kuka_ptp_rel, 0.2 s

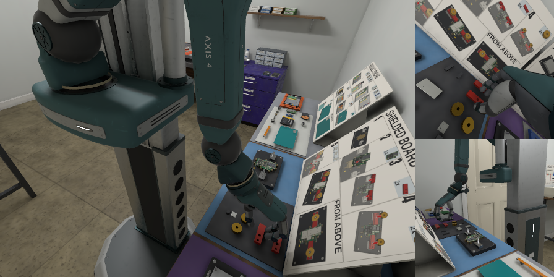R joints -90 49 125 -31 0, 45 469 48, 0 0 -100, 0 100 0, 28, tips 15 25 124, 21 68 125, 4 68 125. Torso joints 768. Base. Camera 340 462 483, -73 -35 -58, -46 89 4

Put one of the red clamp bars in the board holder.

PTP_REL {A1 0.00, A2 0.12, A3 -0.10, A4 -0.02, A5 0.00}
GRIP(28.2)
SET_middle({middle_x 0.0, middle_y 1.1, middle_z 0.0})
